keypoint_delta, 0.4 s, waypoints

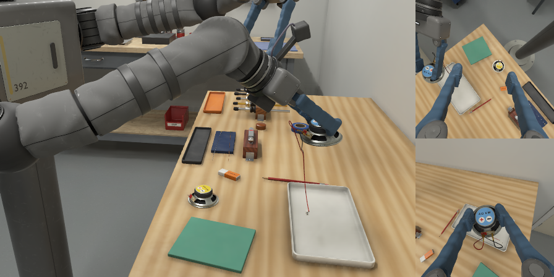R 212 244 667, 76 58 29, 36 0 -93, 43. L 100 147 809, -34 87 -35, -59 9 80, 92. Camera 516, 0 39 92, 100 -1 0

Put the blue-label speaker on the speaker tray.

R562576528499518471482519485 L505482529500499500500499500
